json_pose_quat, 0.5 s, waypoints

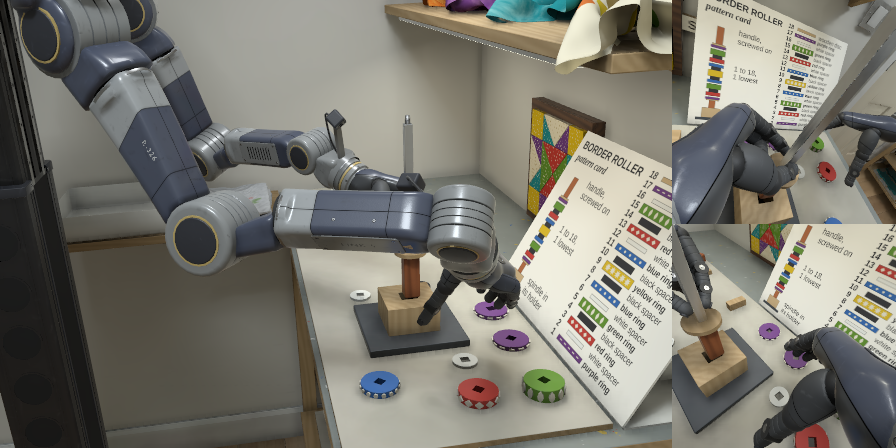R 537 -310 110, -24 41 -88, 87 50 0, 96, tips 15 -12 123, 21 106 124, 4 106 125, -13 107 122, -28 104 102. L 503 -183 166, 3 -86 -50, -100 -4 0, 1, tips 16 -35 124, 17 -57 125, 7 -45 63, -10 -43 56, -22 -42 51. Base. Camera 290 -1111 544, 10 93 -35, 99 -13 -5
{"right": {"position": [0.537, -0.310, 0.110], "rotation": [0.211, -0.485, -0.840, -0.123], "gripper": 0.096, "thumb": [0.015, -0.012, 0.123], "index": [0.021, 0.106, 0.124], "middle": [0.004, 0.106, 0.125], "ring": [-0.013, 0.107, 0.122], "little": [-0.028, 0.104, 0.102]}, "left": {"position": [0.503, -0.183, 0.166], "rotation": [0.346, 0.626, -0.600, 0.359], "gripper": 0.001, "thumb": [0.016, -0.035, 0.124], "index": [0.017, -0.057, 0.125], "middle": [0.007, -0.045, 0.063], "ring": [-0.010, -0.043, 0.056], "little": [-0.022, -0.042, 0.051]}, "base": [0.000, 0.000, 0.000]}

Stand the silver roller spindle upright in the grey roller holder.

{"right": {"position": [0.538, -0.311, 0.109]}, "left": {"position": [0.503, -0.183, 0.158], "rotation": [0.346, 0.627, -0.600, 0.357], "gripper": 0.000, "thumb": [0.018, -0.050, 0.119], "index": [0.018, -0.043, 0.121], "middle": [0.006, -0.045, 0.063], "ring": [-0.011, -0.042, 0.056], "little": [-0.021, -0.041, 0.052]}}
